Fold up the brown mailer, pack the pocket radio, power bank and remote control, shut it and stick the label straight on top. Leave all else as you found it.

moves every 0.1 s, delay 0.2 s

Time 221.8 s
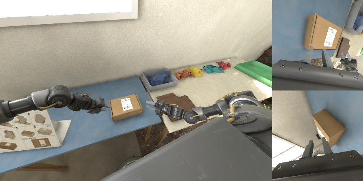C548 R524647348416526548511594468029e631590312 L455639334544583533580447527030e377563275

hold
hold
hold
hold
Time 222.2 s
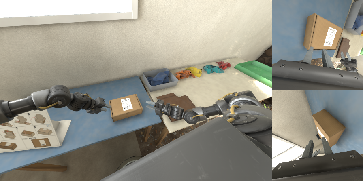C548 R524647348416526548511594468029e632590312 L455639334544583533580447527030e377563275

hold
hold
hold
hold
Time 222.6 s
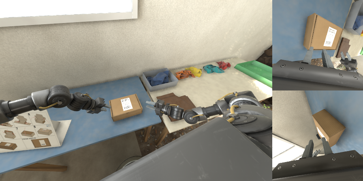C548 R524647348416526548511594468029e631590312 L455639334544583533580447527030e377563275

done
